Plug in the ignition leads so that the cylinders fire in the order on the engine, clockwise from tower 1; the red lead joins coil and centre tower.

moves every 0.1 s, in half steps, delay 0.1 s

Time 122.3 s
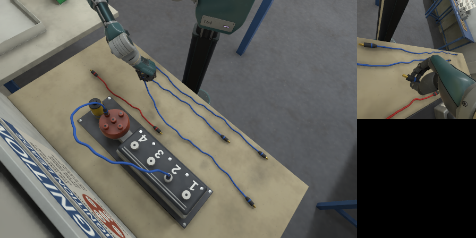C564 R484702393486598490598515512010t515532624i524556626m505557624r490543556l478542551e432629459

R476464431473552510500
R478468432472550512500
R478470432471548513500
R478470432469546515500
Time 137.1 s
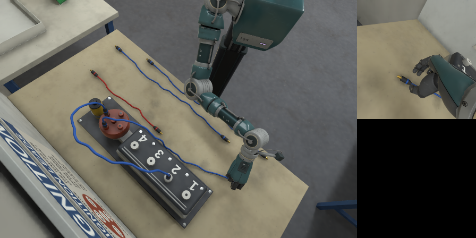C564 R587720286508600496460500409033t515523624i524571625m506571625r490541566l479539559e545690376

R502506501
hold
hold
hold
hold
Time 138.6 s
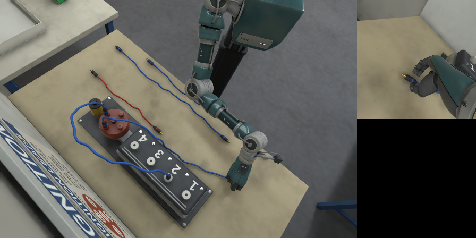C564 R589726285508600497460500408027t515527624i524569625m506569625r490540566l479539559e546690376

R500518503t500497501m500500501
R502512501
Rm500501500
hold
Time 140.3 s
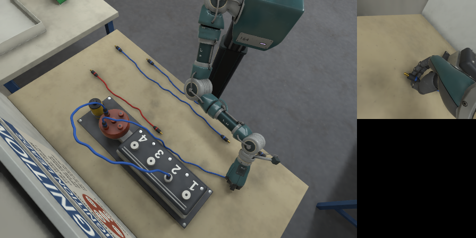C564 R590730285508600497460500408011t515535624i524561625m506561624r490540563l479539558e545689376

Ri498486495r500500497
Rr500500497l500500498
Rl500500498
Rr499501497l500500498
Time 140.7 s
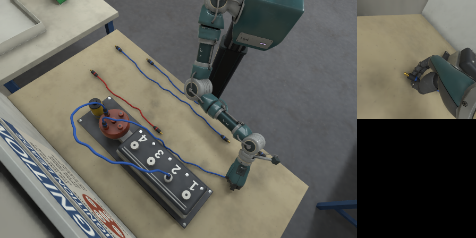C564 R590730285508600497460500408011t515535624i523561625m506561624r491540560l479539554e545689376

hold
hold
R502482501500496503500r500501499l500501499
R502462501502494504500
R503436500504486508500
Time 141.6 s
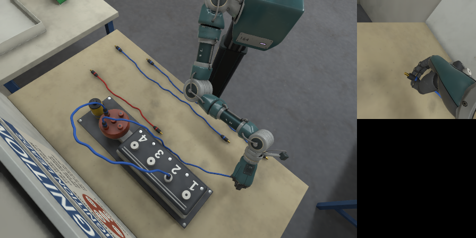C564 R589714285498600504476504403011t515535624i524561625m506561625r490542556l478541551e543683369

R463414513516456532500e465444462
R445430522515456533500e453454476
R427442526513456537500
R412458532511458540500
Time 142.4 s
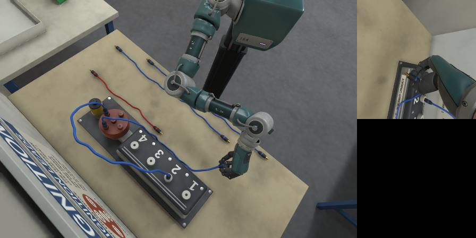C564 R561689294446584504528522407011t515535624i524561625m506561625r490542556l478541551e520667364

R384482544491472546500
R382480543485476544500e395470569
R382482543481482543500e399470580
R381480542478488541500e405468589
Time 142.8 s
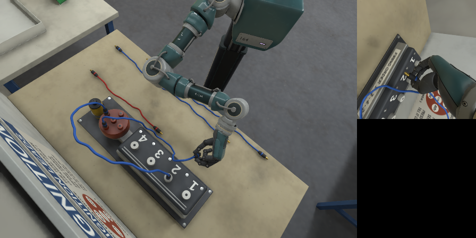C564 R537685301423563485539527412011t515535624i524561625m506561625r490542556l478541551e499663375

R382482543476494537500
R381482542472500534500
R380484539469504532500
R383494531467510528500
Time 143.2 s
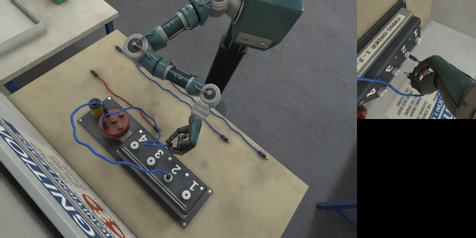C564 R511680309411536472537521410011t515535624i524561625m506561625r490542556l478541551e481657395

R391508524468514524500
R415530512473514520500
R438544500479512515500e500512517
R464542496486510509500
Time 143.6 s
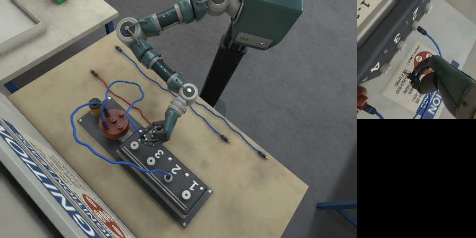C564 R488681314405515474527507404011t516535624i524561625m506561625r490542556l478541551e475655410

R479530495491506506500
R491516499
hold
hold
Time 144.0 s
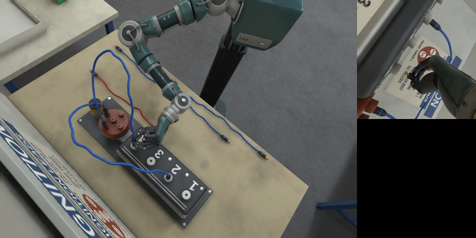C564 R482687313403508478522501403011t516535624i524561625m506561624r490542556l478541551e476658410

Rt502526489i498485494r499501500l500501500
hold
R502498501
hold
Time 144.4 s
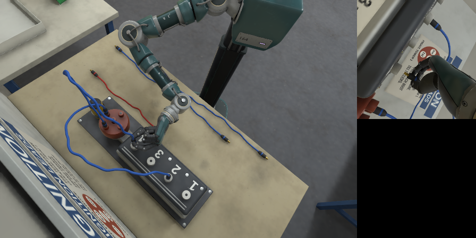C564 R482687313403508478522501403011t516535624i524561625m506561625r490543556l478542551e476658410

hold
hold
hold
hold
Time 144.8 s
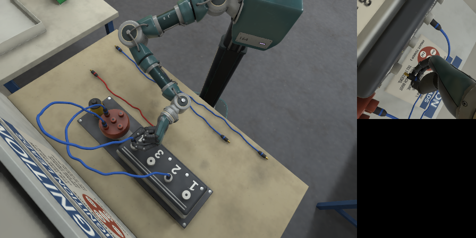C564 R482687313403508478522501403011t515535624i524560625m506561625r489543556l478542551e476658410

hold
hold
hold
R503504502496500502500
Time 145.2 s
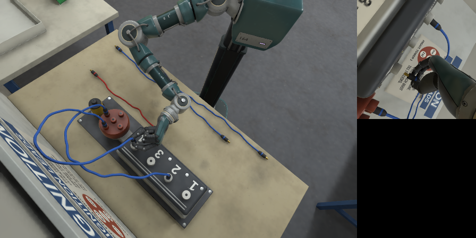C564 R482687313403508478523501403011t515535624i524560625m506561625r489543556l478542551e476658410

R502510501493500502500
R502514501495500504500
R502510501495500504500
R503506502
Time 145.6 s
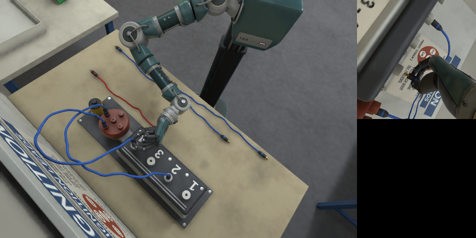C564 R482689313403506477523499403011t515535624i524560625m506561625r489543556l478542551e477659410

hold
R502498501
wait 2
R502502501497500500500
R500508500496500502500
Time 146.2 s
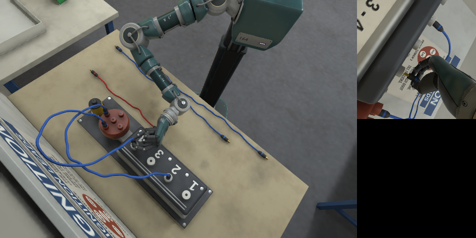C564 R482690313403505477523498403011t515535624i524560625m506561625r489543556l478542551e477660410

R502512501
R502510501
hold
hold
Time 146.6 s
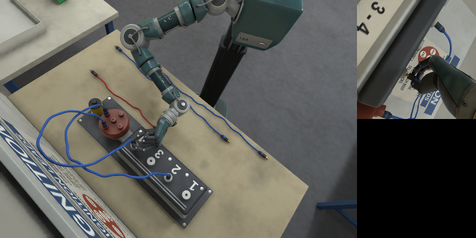C564 R482692313403504477523496403011t515535624i524560625m506561625r489543556l478542551e477661410

Rt505526490
hold
R502502501t505529487i496484494m499484493
R502512504496500499500t506532485i496482493m499483492
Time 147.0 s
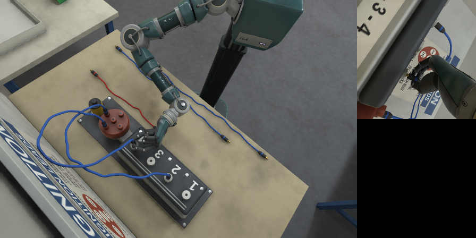C564 R482692313403504477523496403011t515535624i524560625m506561625r489543556l478542551e478661410

R502520504494500498500t506533484m499483491
R502522504495500496500
R502518504496500495500i498482492
R501520506496500495500m501482491
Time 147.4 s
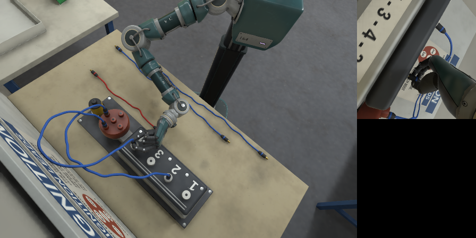C564 R482694313403504477523493403010t513535624i523560625m504561625r489543556l478542551e478663410

R501524506498500496500
R501522506500500497500
R501514506
R501512506t510533484
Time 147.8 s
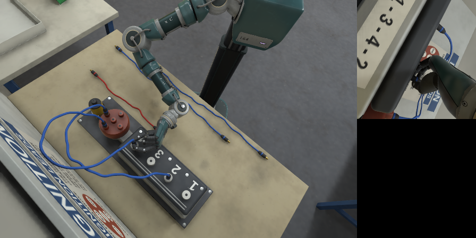C564 R482696313403505477523489403010t512535624i524560625m505561625r489543556l478542551e479664410

R499514504
hold
hold
R500500503501500498500t506518494i498491497m501490496
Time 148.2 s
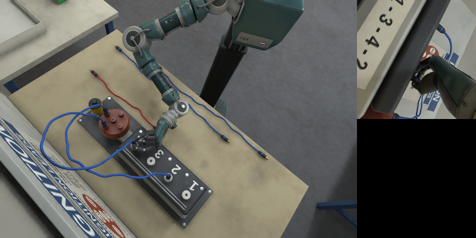C564 R482696313403505477523489403010t512536624i524560625m505562625r489543556l478542551e479664410

R499502504t500499500i500499500m500499500
R498500506503502500500i500501500m500501500
R500494507503502500500t500499500i500501500m499501500
R502488507t500498500i500501500m500501500
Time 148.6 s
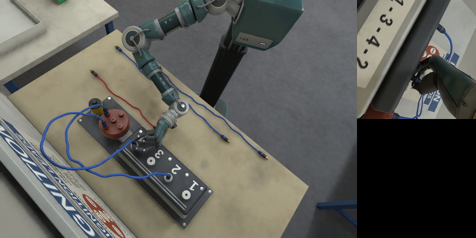C564 R482696314403506477522490403014t512534624i525562626m505564626r489543556l478542551e479664410

R510486507t500497500i500501500m500501500
R524484508t501493500i499504499m500504499r500498503l501498502
R537482510t502496500i499502499m501503499r501497503l501498503
R551476512499502492500t502496500i499504499m501503499r501497504l501497504
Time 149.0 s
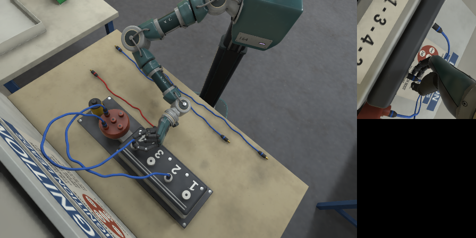C564 R484693315403506477522490403022t512529624i524566625m505567625r490542558l478541552e478663411

R555470513499504482500t502498500i500502500m501501500r500500505l500499505
R551462512496506468500m500499500r500500505
R540460509493508455500t501498501m500499501
R533458509491508449500t500499500r500500502l501500502e495488494
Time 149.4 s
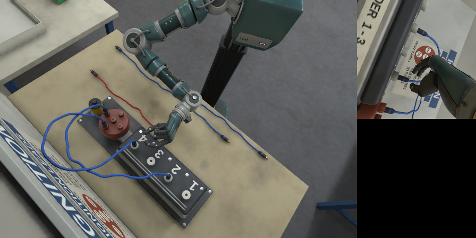C564 R494688317405522480517485403027t515527624i524568625m506568625r490540564l478539558e480665409

R529460508491506449500t500499500m500501500r500500502e492484497
R529458508488504449500e490484503
R529458508485504449500t500499500i500501500l500500501
R529458511483502448500
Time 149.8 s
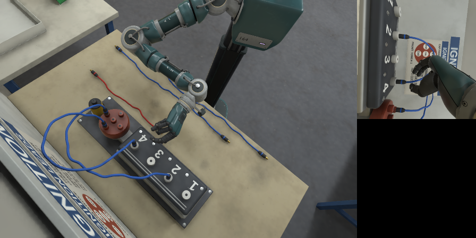C564 R501681319418554480505473404028t515525624i524568625m506569625r490540566l479539559e479662408

R528460513482500450500t500499500m500501500
R528460513481498451500
R528462513478496452500t500499500i500501500
R529464514477496451500
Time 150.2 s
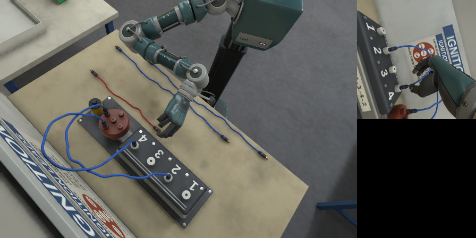C564 R507674320441576472494461408030t515524624i524569625m506570625r490540566l479539560e477660411

R530464517475494452500t500499500i500501500m500501500e480472547
R530466517475492457500e478466553
R528468516475490460500t500499500i500501500
R531470515478492466500
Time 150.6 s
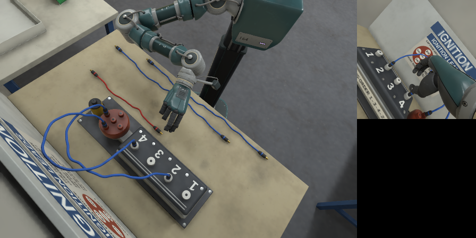C564 R513667323470584455483449416032t515524624i524570625m506571625r490540566l479539560e473655420

R531470515482492474500
R531474512489496485500
R524478508
R516488505
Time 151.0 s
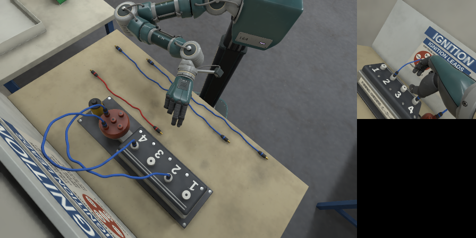C564 R520662325485582445478443421033t514523624i524571625m506571625r490540566l479539560e471652426

R508496503
hold
hold
hold
hold
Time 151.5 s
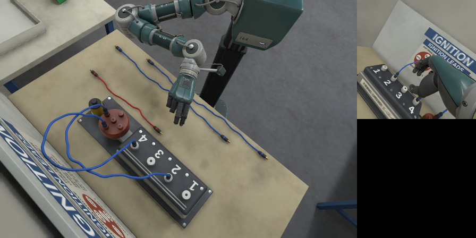C564 R521661325485582445478443421033t514523624i524571625m506571625r490540566l479539560e472653424

R504498501
R506498499
hold
hold
hold
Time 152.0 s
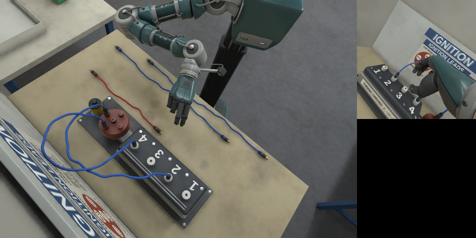C564 R521661325485582445478443421033t514523624i524571625m506571625r490540566l479539560e472654424

hold
R503490502e497484508
R503476502e497470508
R504458501e498454506
R504446501e498448503
R504438501e496444502
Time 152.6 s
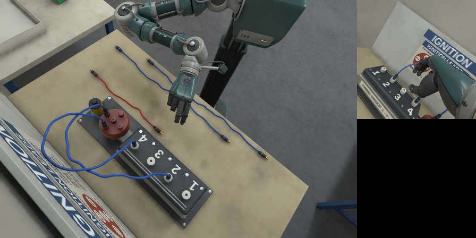C564 R521656325485582445478443421033t514523624i524571625m506571625r490540566l479539560e472649424

R503442502e496444505
R503448502e498446506
R502454501e497448508
R504462501e499452509
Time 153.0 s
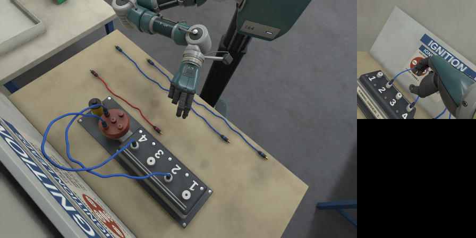C564 R521645325485582445478443421033t514523624i524571625m506571625r490540566l479539560e472639423

R504478501e496462509
Re497482508
R502498501
hold
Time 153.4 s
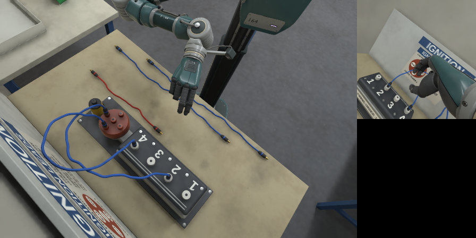C564 R521640325485582445478443421033t514523624i524571625m506571625r490540566l479539560e472632424

hold
hold
B499498500
B495491500
B489482500
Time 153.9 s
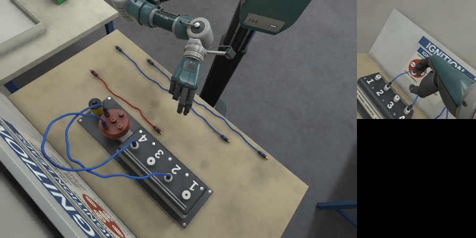C564 R521640325485582445478443421033t514523624i524571625m506571625r490540566l479539560e472632424

B483473500
B479465499
B475459499
B473454499
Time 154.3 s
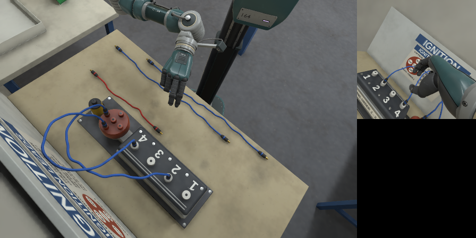C564 R513640333485582445478443421033t514523624i524571625m506571625r490540566l479539560e463631433

B471452500
B471451500
B471453500
B473455499
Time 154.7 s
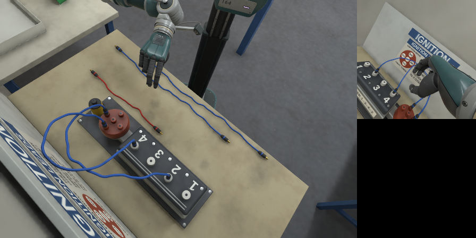C564 R496640349485582445478443421033t514523624i524571625m506571625r490540566l479539560e447632448

B476460499
B480466499
B484473500
B489482500
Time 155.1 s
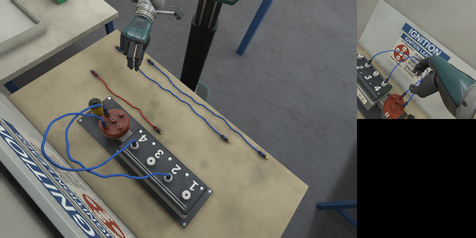C564 R481640363485582445477443421033t514523624i524571625m506571625r490540566l479539560e433632461

B494491500
hold
hold
hold
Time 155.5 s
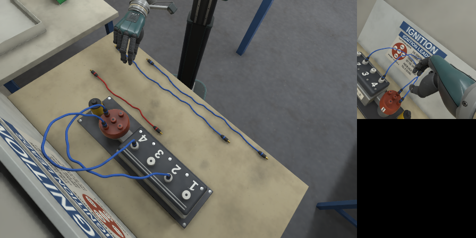C564 R477640367485582445477443421033t514523624i524571625m506571625r490540566l479539560e429633465

hold
hold
hold
hold
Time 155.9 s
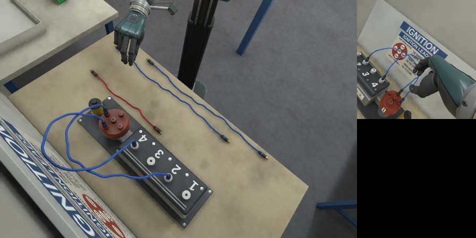C564 R477640366485582445477443421033t514523624i524571625m506571625r490540566l479539560e429632465

hold
R494506508506494499500
R484514515513488499500
R474518523520482500500
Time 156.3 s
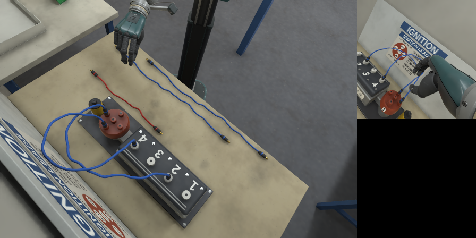C564 R477640367486583446478444420033t514523624i524571625m506571625r490540566l479539560e428631467

R472522524526476502500
R468526526535468503500
R464528528540462507500
R462530529539458508500
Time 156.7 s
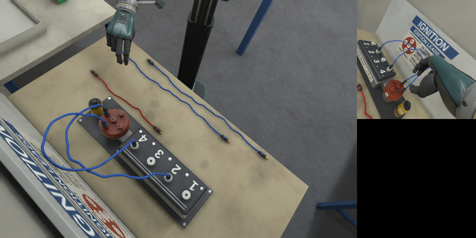C564 R471645372492592461493460408033t514523624i524571625m506571625r490540566l479539560e424615478

R460530531537458510500
R460532531537458514500
R462532532535456516500
R465534534531452518500
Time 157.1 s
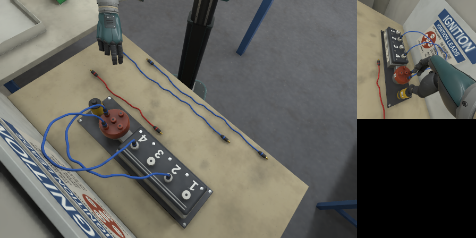C564 R462652379493599485523487403033t514523624i524571625m506571625r490540566l479539560e424606483

R464534536529450518500
R463538537525450520500
R462538539522450521500
R461540541519448521500
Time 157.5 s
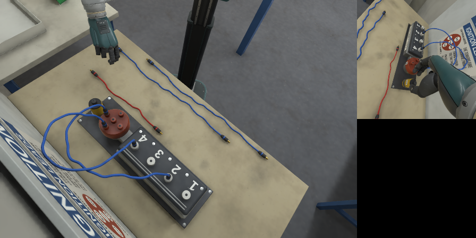C564 R453659386482598501554511416033t514523624i524571625m506571625r490540566l479539560e424608482

R457542543517446520500
R454544546514446518500
R453544547509446514500
R450544548506444512500
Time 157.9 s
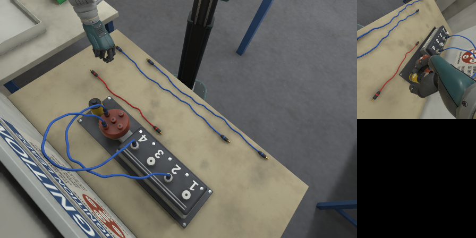C564 R444668395468595504578528444033t514523624i524571625m506571625r490540566l479539560e424607483

R450546548507442508500
R450550548506442502500
R453556545505442496500
R456562540508442493500
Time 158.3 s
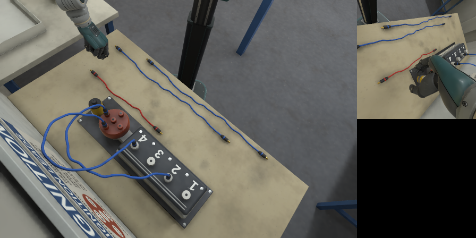C564 R433678404464593494592534479033t514523624i524571625m506571625r490540566l479539560e425603486

R462568535510442490500
R470572525512444487500
R477574518515446486500
R486576509518446486500
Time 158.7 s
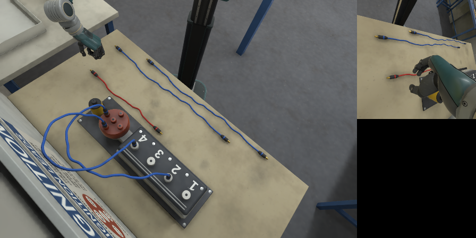C564 R425692411475596488594527519033t514523624i524571625m506571625r490540566l479539560e424611483

R492576504521448485500
R498574499524450488500
R501570498524452490500
R502564497521460495500
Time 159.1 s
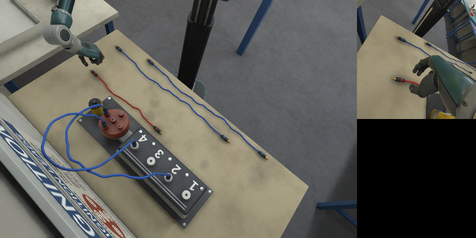C564 R422708412490599495583511555033t514523624i524571625m506571625r490540566l479539560e427629471

R502560497517468497500
R503550500511480498500e520530453
R503536500506490499500e514518468
R500518500502496501500
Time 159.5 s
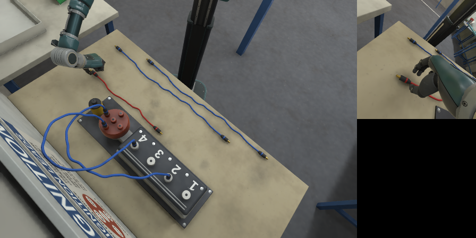C564 R423721412494600505568500573033t514523624i524571625m506571625r490540566l479539560e433639458

hold
hold
hold
hold
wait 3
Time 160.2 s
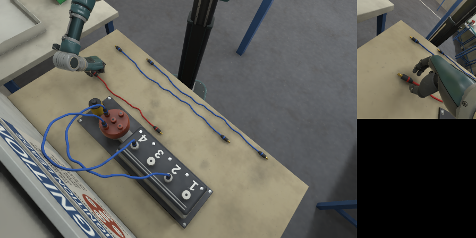C564 R423723412494600506567500574033t514523624i524571625m506571625r490540566l479539560e433640457

R498500506t501502500m500499500
R493504510t501507499i499498500m500497499r500500499l500500499
R491508513499500502500t501500500i500500501m501500500r499500500l501500500
R492512511t500506499i500497500m500497500r500500499l500500499
R496516509t500498501i500499500m500500501r500500501l500500501
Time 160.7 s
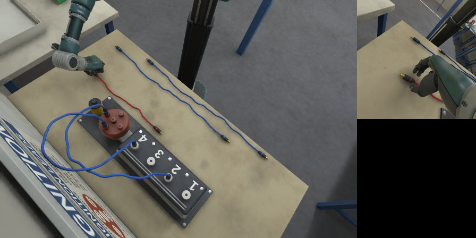C564 R421724413494600506567500574027t515527624i523570625m506569625r490540565l479539559e433640457

R501518506t500503500i500498500m500499500r500501500l500500499
R503518502t500497500r500500501l500500501
R503516500t500498500
R502512501
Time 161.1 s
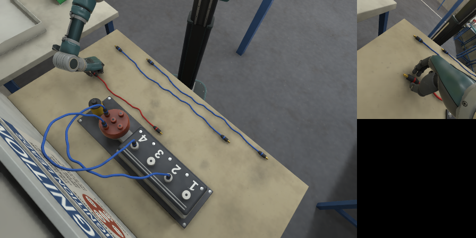C564 R420728414493600506567500574026t515528624i524568626m506568625r490540566l479539559e434642457

R502506501
R503504502
Rm500501501
Rt500502500i500497500m500499501
